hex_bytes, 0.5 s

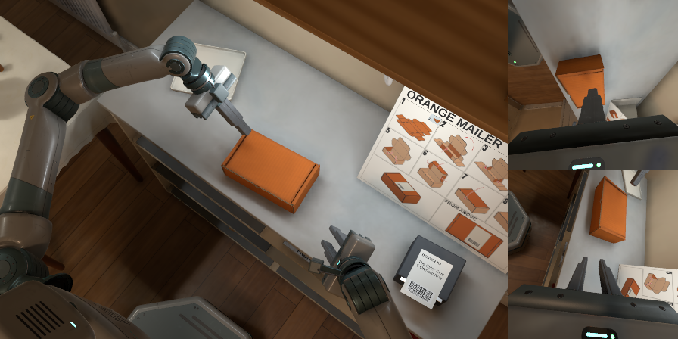R 74 1154 308, -17 77 61, 49 -47 73, 28. L -128 1133 588, 48 82 -31, 54 0 84, 0. Base. Camera 1263, -8 92 39, 100 9 0

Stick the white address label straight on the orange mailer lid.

36F7394BF61276D6D3C7C7F77FA801800800800FFF800800800
